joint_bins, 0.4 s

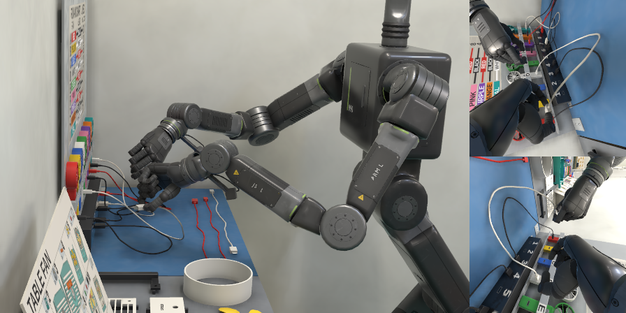R joints 48 27 -48 86 57 -44 -72, 618 -69 145, 77 2 -64, -3 100 0, 14, tips 17 27 106, 17 67 108, 7 43 74, -9 40 66, -21 39 60. L joints 27 12 -23 98 20 -57 -60, 592 114 119, 72 26 -64, -34 94 0, 6, tips 16 -32 107, 18 -60 107, 6 -46 63, -10 -43 55, -22 -42 50. Torso joints 339. Base. Camera 610 1598 601, -15 -96 -23, -99 14 6

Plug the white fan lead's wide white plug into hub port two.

122 123 139 128 124 121 122 38 128 128 128 128 128 128 128 128 128 128 128 128 128 128 128 128 128 128 128 128 128 129 0 128 128 128 128 128 128 128 128 128 128 128 128 128 128 128 128 128 128 128
